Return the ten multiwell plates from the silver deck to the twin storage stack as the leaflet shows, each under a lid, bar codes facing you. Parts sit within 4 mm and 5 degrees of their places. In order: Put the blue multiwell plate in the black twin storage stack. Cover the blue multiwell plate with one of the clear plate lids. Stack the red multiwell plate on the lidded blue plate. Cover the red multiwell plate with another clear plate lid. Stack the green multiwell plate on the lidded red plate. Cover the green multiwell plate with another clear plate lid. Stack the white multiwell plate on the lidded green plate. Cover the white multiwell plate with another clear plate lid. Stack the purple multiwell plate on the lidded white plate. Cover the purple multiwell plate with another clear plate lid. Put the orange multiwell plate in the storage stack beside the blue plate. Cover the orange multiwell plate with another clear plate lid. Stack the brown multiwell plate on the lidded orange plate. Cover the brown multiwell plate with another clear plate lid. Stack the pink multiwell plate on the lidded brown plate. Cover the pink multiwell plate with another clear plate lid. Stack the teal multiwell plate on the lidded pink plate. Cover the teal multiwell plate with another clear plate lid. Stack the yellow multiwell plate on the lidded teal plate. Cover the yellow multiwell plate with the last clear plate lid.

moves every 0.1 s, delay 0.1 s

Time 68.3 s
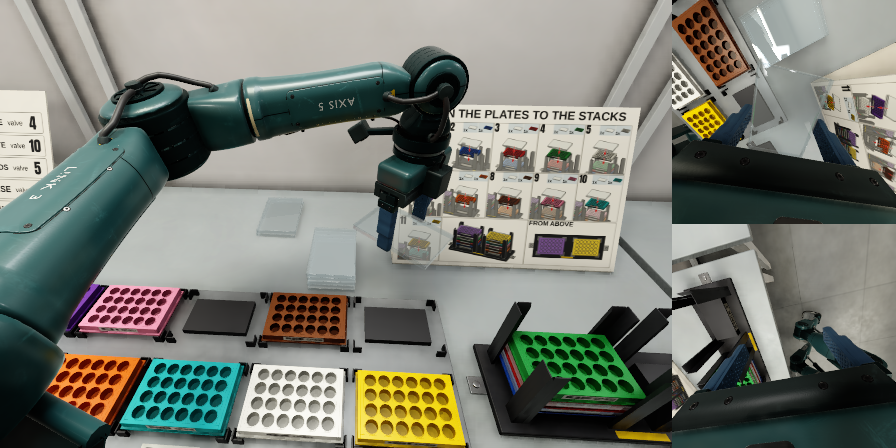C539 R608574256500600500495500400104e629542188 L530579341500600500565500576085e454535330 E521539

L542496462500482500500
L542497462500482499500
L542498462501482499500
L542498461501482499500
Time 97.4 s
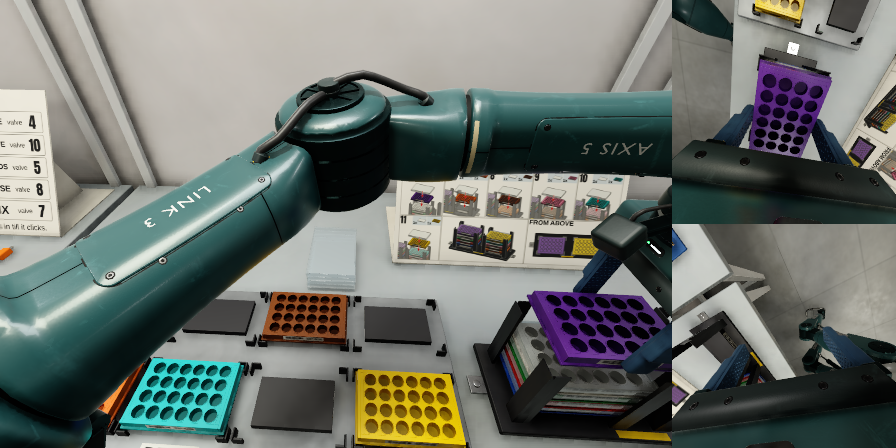C539 R615574246500600500470500405104e625545177 L575577298500600500506500600080e500529309 E521539

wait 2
L500504500499500501500
L500508500498500502500
L501511500498500501500
L501511500
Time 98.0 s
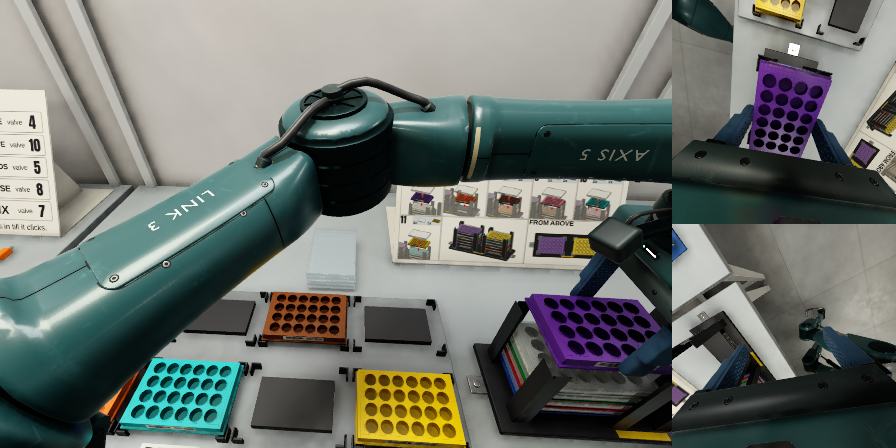C539 R615574246500600500470500405104e624545177 L575579298498600498506502600080e501530309 E521539

L500513500499500500500
L499514500
L499514501
L500514500
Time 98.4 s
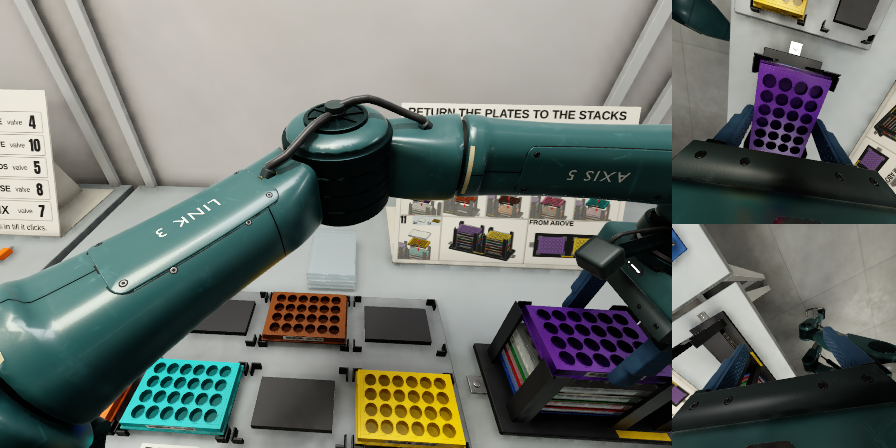C539 R615574246500600500470500405104e624545177 L575585298498600497506503600080e501534310 E521539

L500511500
L500507500
L500503500
hold
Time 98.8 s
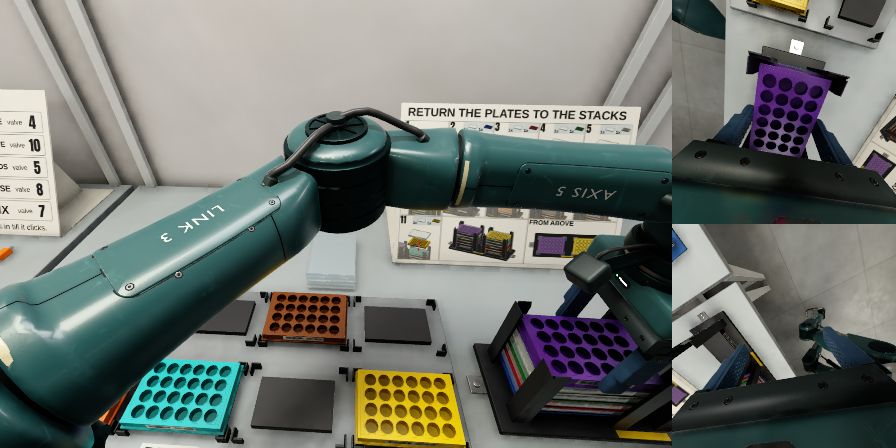C539 R615574246500600500470500405104e625545177 L575588298499600497506503600080e501536310 E521539

hold
L500501500501500501524
hold
hold
hold
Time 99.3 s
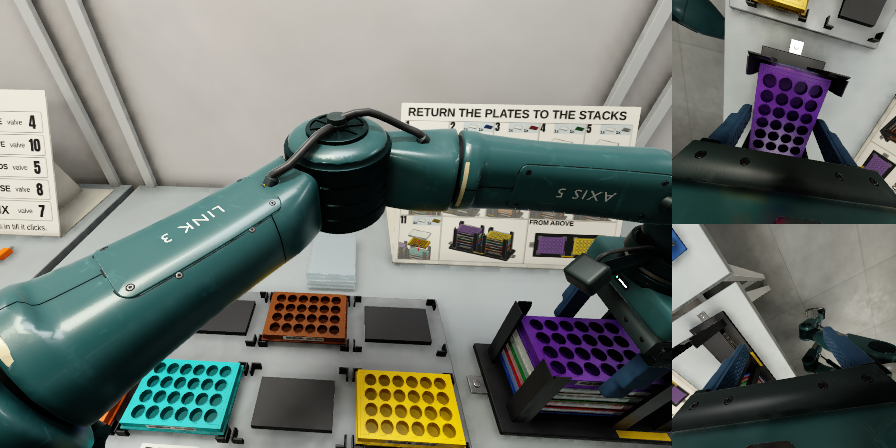C539 R615574246500600500470500405104e624545177 L575589298499600498506502600091e501536310 E521539

hold
hold
L500494501
L499483501
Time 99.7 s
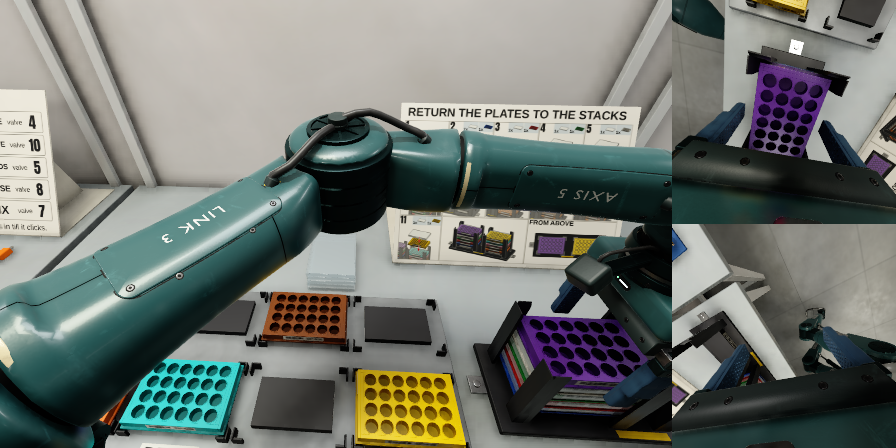C539 R615574246500600500470500405104e625545177 L575589298498600498506502600104e501536310 E521539

L494476506500503500500
L485474514499508500500
L474479524499513500500
L466486532500515500500
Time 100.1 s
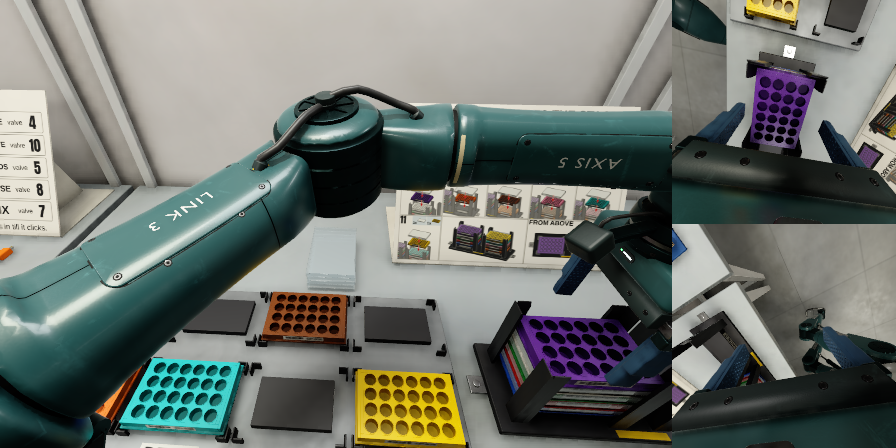C539 R615574246500600500470500405104e624545177 L572580301498600498511503599104e498532312 E521539

L462492536500516500500
L460494537499516501500
L460495537499516501500
L460496537500516500500
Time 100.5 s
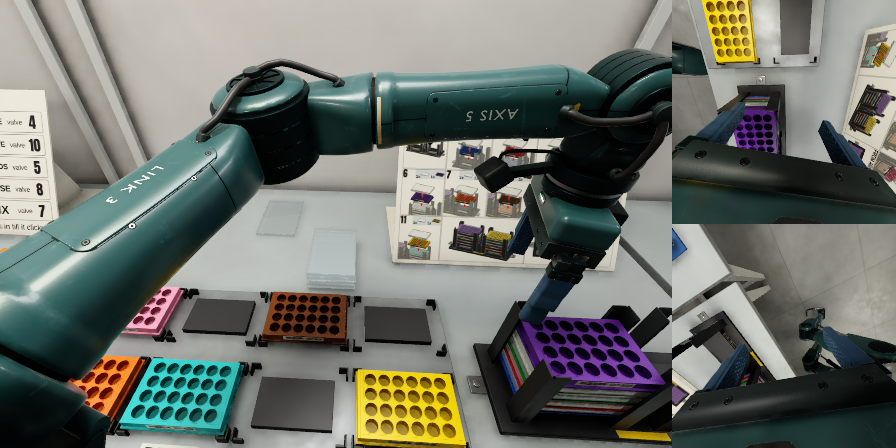C539 R615574246500600500470500405104e624545177 L557575316498600498533502594104e483530321 E521539

L460496537500516500500
L461497537499516501500
L461500537499516501500
L461504537500516500500
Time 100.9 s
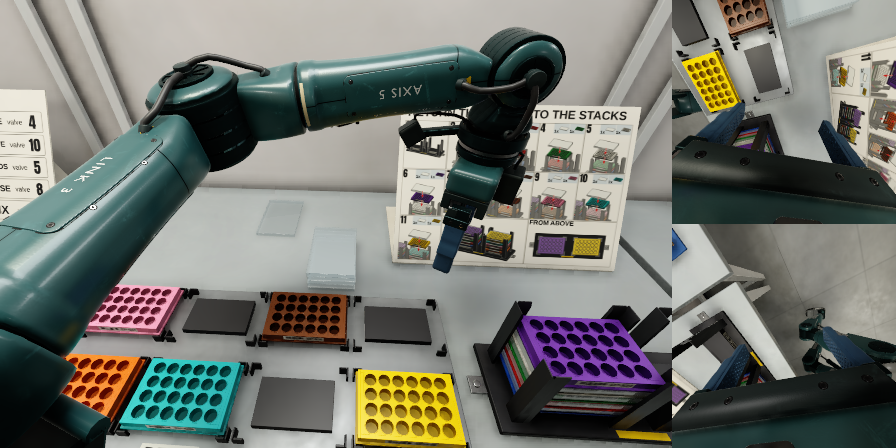C539 R615574246500600500470500405104e625545177 L540574332499600499554502584104e466530328 E521539

L461508537500516500500
L461511537499516500500
L462513536499517500500
L462515536500517500500
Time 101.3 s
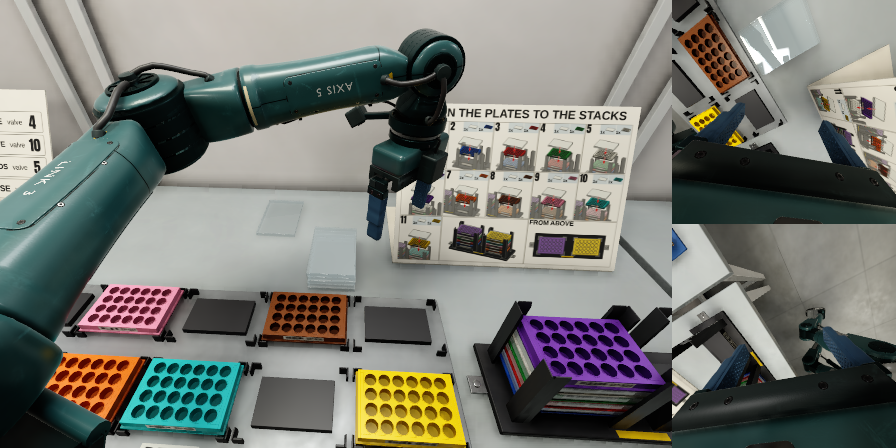C539 R615574246500600500470500405104e624545177 L523577348499600499573501569104e452533330 E521539

L463516536500516500500
L463516535499516500500
L463516535499516500500
L463517535500516500500
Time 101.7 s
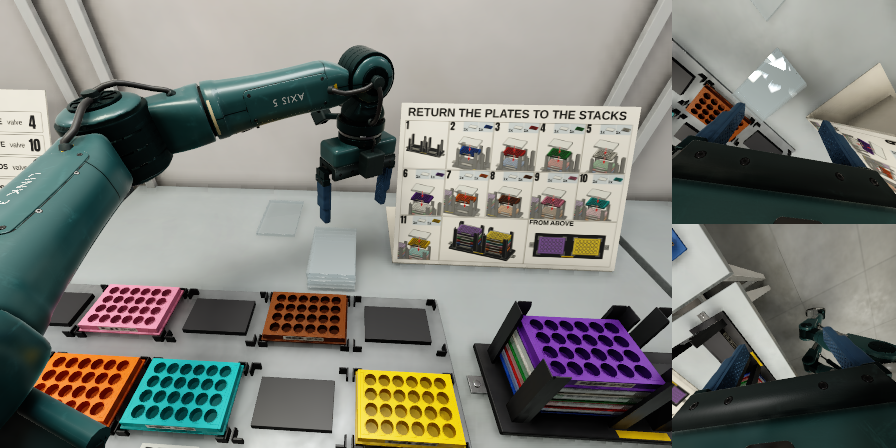C539 R615574246500600500470500405104e624545177 L507583363499600500587501549104e441537330 E521539

L463518535500517500500
L463517535500517500500
L463517536500516500500
L463517536500516500500
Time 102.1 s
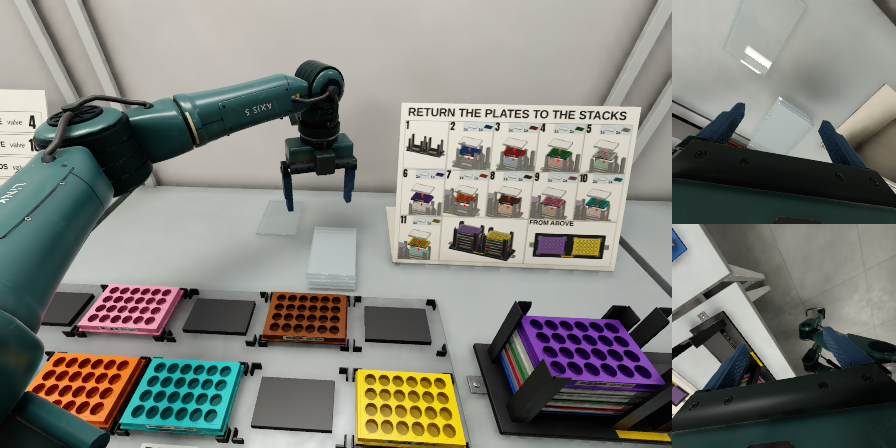C539 R615574246500600500470500405104e624545177 L492591378499600500596501527104e434541329 E521539

L464517534499516499500
L467516532499515499500
L474513526500512500500
L482509519501509500500
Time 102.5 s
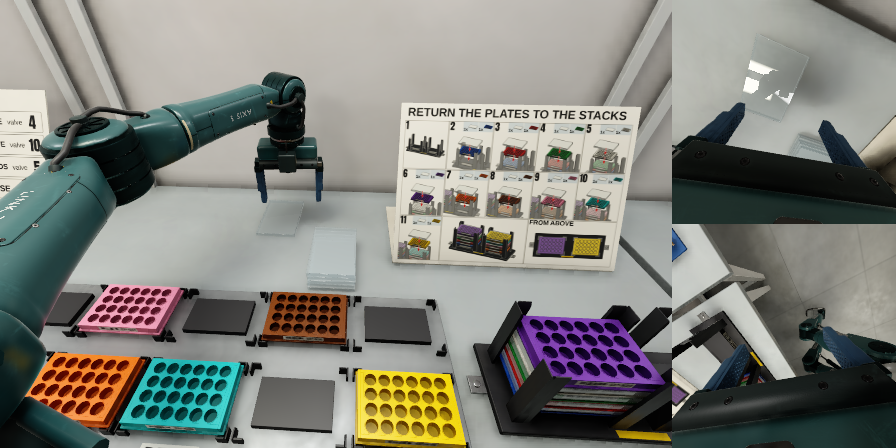C539 R615574246500600500470500405104e625545177 L476598393500600499600500505104e435544330 E521539

L489505512501506500500
L494503507
L497501504
hold
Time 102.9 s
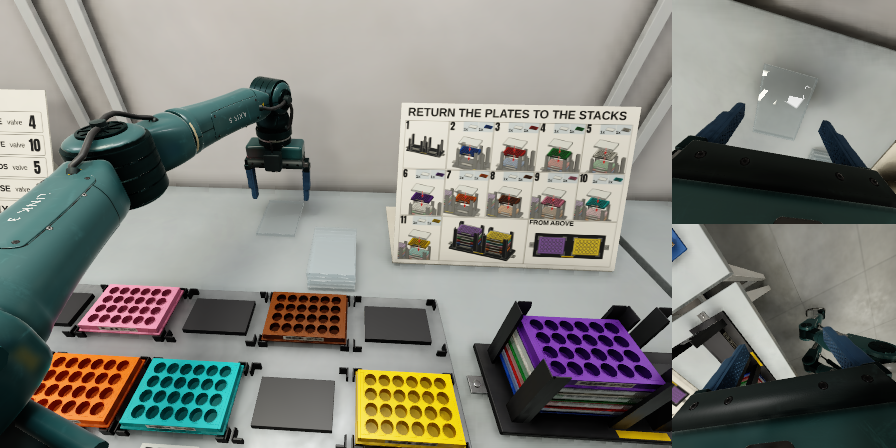C539 R615574246500600500470500405104e625545177 L470601398500600500600500496104e439545330 E521539

hold
L500500500
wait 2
L500511496500501500500
L500522493499502500500
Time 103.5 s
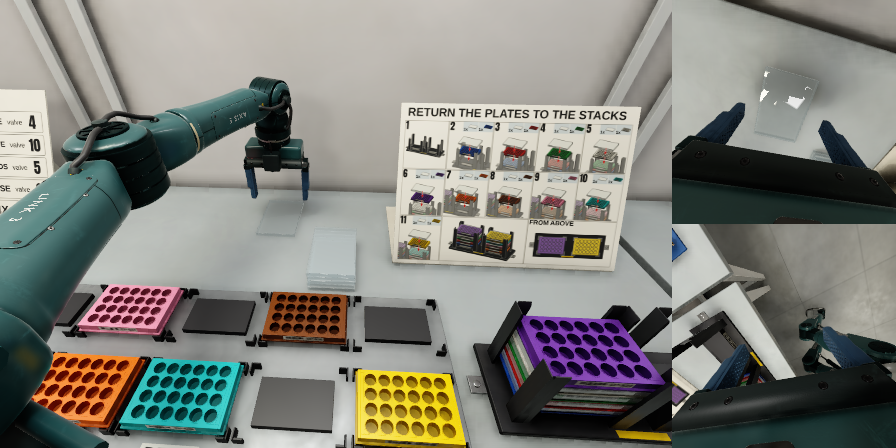C539 R615574246500600500470500405104e625545177 L470601399500600500600500496104e439545330 E521539

L499526494499502500500
L500524497
L500518498500501500500
L501511499
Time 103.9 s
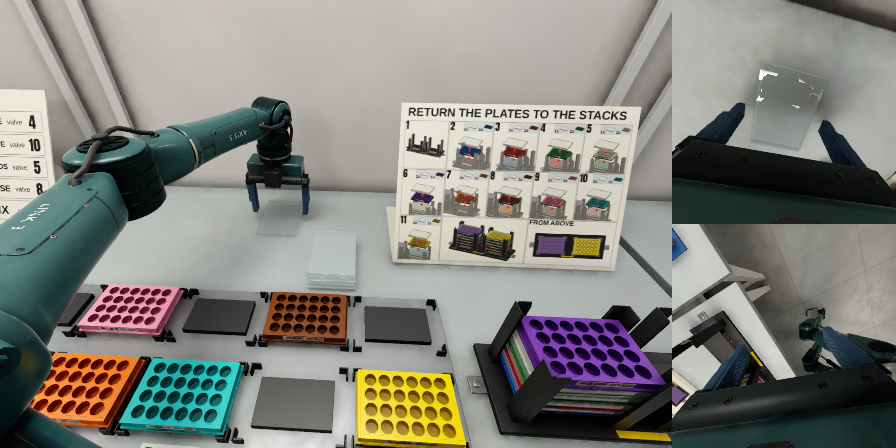C539 R615574246500600500470500405104e625545177 L470610397500600500600500493104e437549329 E521539

L501505500
L500502500
hold
hold
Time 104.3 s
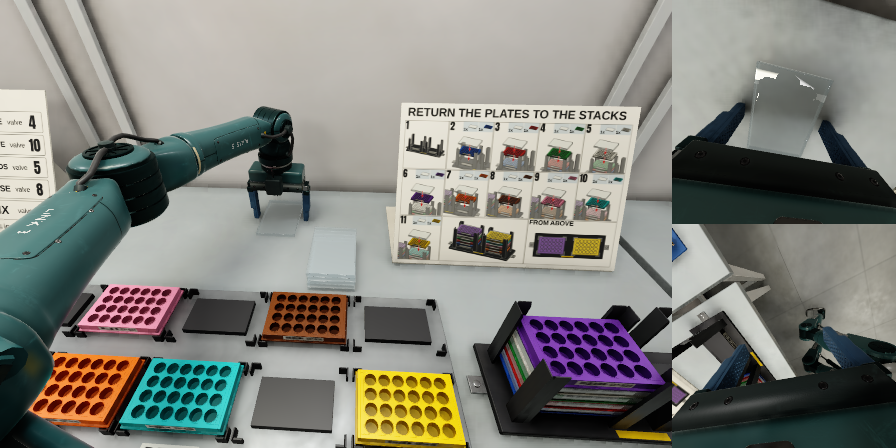C539 R615574246500600500470500405104e624545177 L470614397500600500600500493104e437551329 E521539

L500500500500500500472
hold
hold
hold
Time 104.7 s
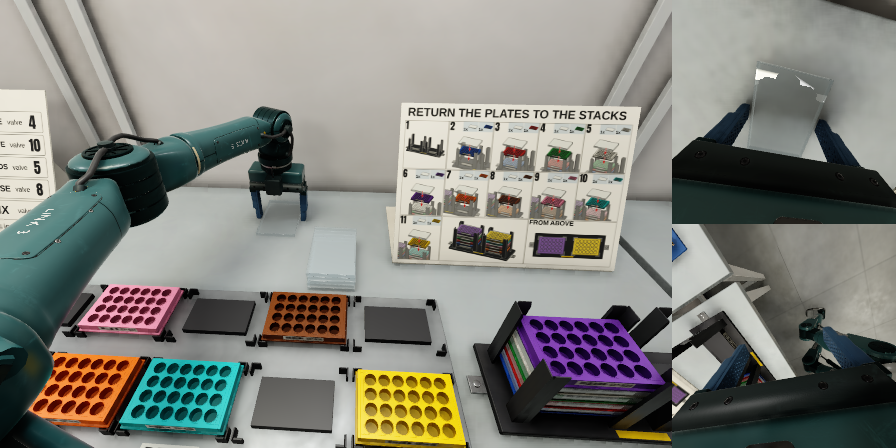C539 R615574246500600500470500405104e625545177 L470614397500600500600500493086e437551329 E521539

hold
hold
L500494500
L501483500
L504472496500497500500
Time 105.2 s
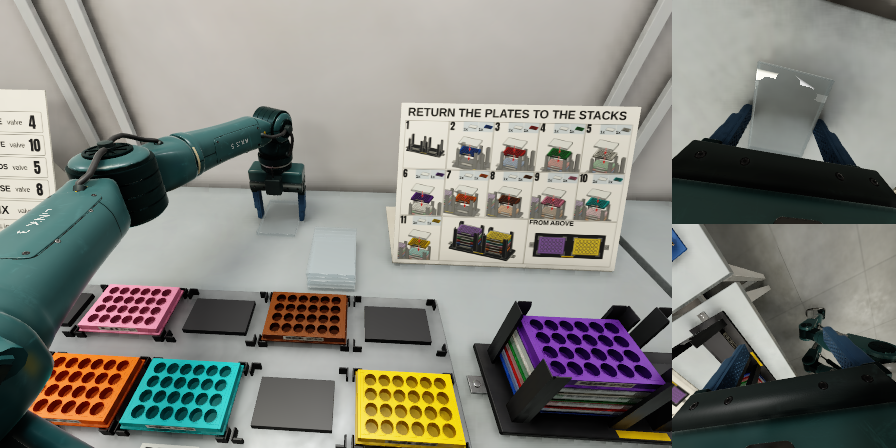C539 R615574246500600500470500405104e625545177 L470612397500600500600500493085e437550329 E521539

L510467490500492500500
L518467482501488500500
L527468475501485500500
L532470470500484500500
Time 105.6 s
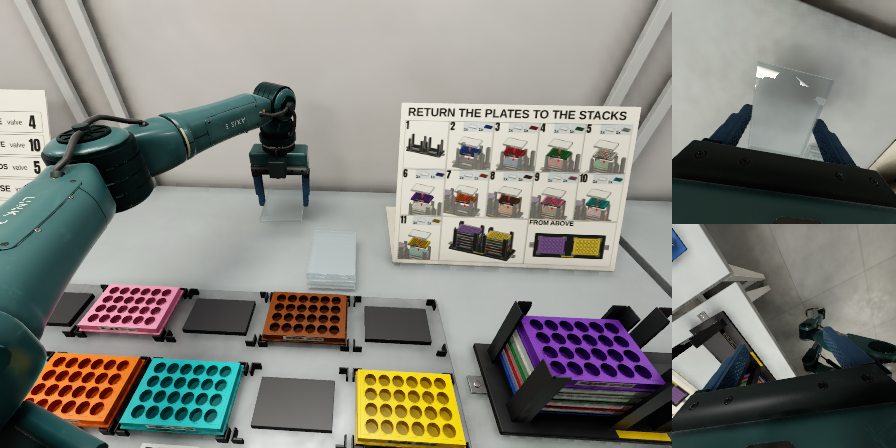C539 R615574246500600500470500405104e625545177 L475599391500600501600500506085e432544329 E521539

L534472468500483500500e500485500
L535474467500483500500
L536477466500483500500
L537481465500484500500
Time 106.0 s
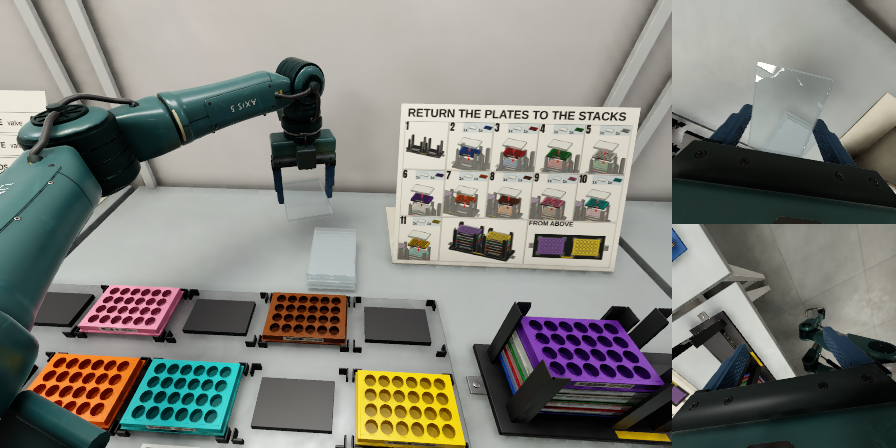C539 R615574246500600500470500405104e624545177 L490587378500600501595500530085e433539329 E521539

L539483464500484500500
L539486464500483500500
L539489464500483500500
L539492463500483500500
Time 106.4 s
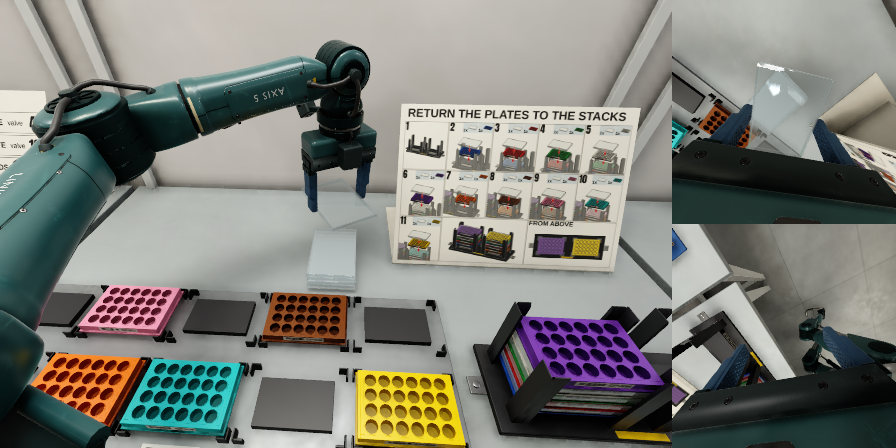C539 R615574246500600500470500405104e624545177 L504581364500600500587500549085e438536330 E521539

L540494463501483500500
L541496463501483500500
L541497463500483499500
L540498463500483499500
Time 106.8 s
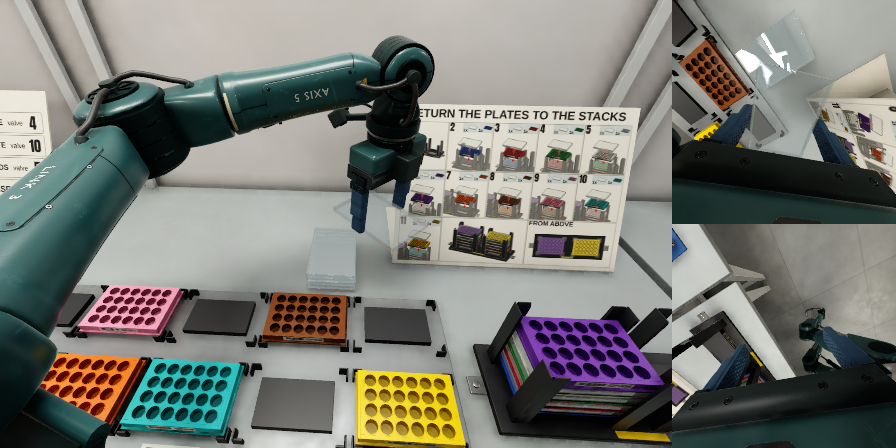C539 R615574246500600500470500405104e624545177 L521578348499600500573500569085e449535330 E521539

L540499463501484499500
L540500463501484500500
L540500463500483500500e538493491
L540500463500483499500
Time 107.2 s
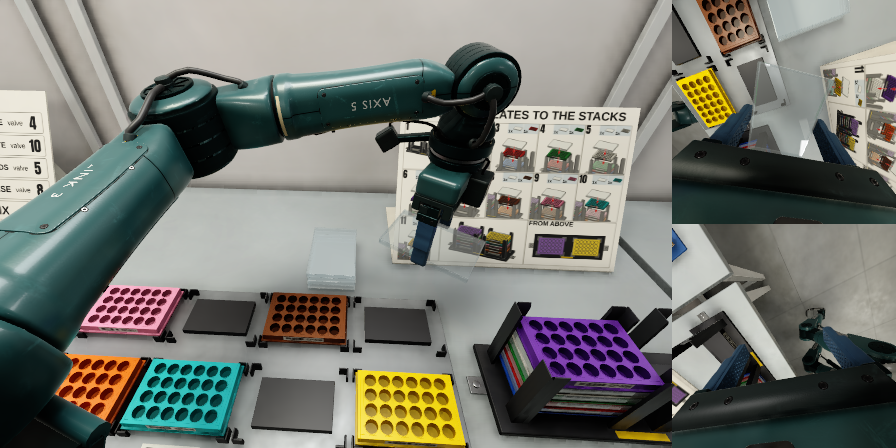C539 R615574246500600500470500405104e624545177 L538578332500600500554500584085e464533329 E521539

L541500463501483499500
L541501463501483499500
L541500463501484499500
L539500464500484499500
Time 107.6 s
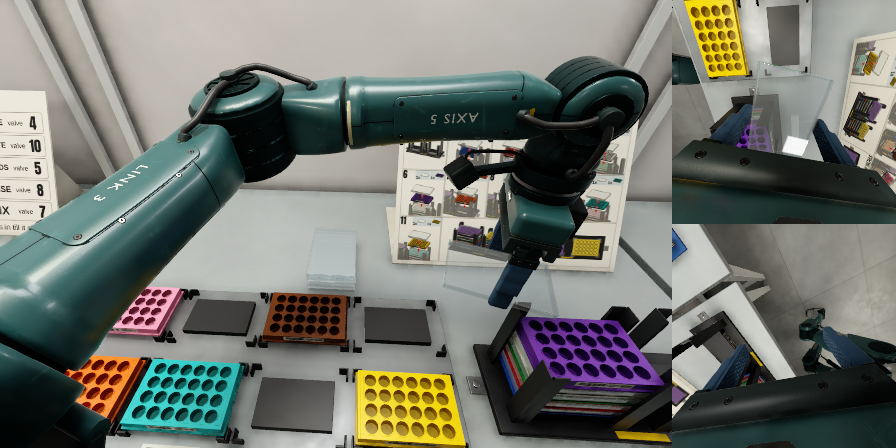C539 R615574246500600500470500405104e624545177 L558578314500600500528500596085e485531320 E521539

L536500466500485500500
L530500472500488500500
L522500481501492499500
L513500489501495499500
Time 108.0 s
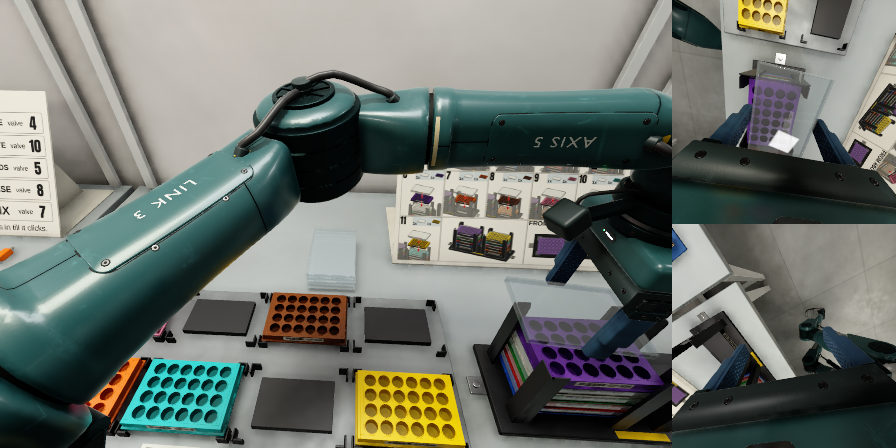C539 R615574246500600500470500405104e624545177 L571578302499600499510501599085e497530313 E521539

L507500493500497499500
L504500496
hold
hold
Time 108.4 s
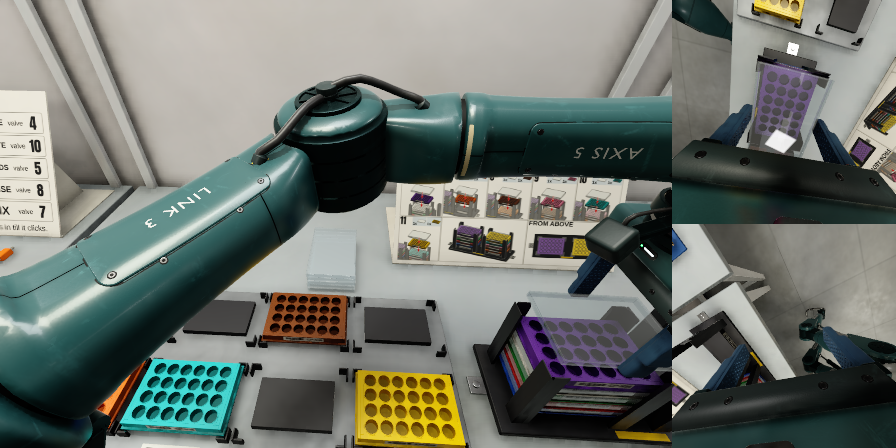C539 R615574246500600500470500405104e624545177 L575578298500600500505500600085e500530310 E521539

L500500500
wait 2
L500505500
L499510500500501500500
L499513500
L499513500
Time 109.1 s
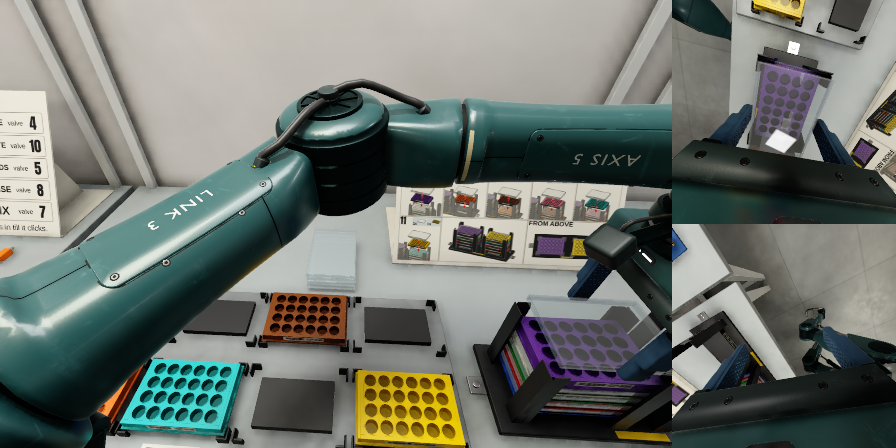C539 R615574246500600500470500405104e624545177 L575581298500600500506500600085e500532310 E521539

L500514500
L500515500
L500512500
L500508500
